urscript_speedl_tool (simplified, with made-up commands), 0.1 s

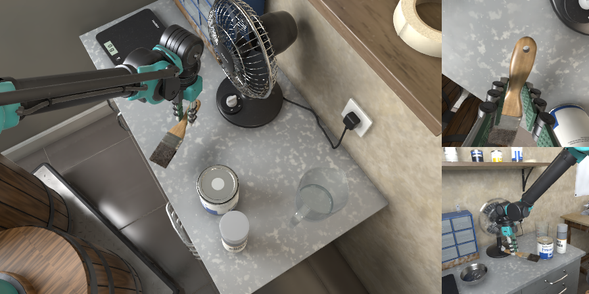R -127 882 477, -8 98 -15, 88 0 -47, 23. Camera 987, -3 92 40, 100 3 0

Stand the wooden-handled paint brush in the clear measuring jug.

speedl(in_tool([-0.061, 0.076, -0.154, -0.03, 0.19, -0.08]), a=5)
rq_move(255)
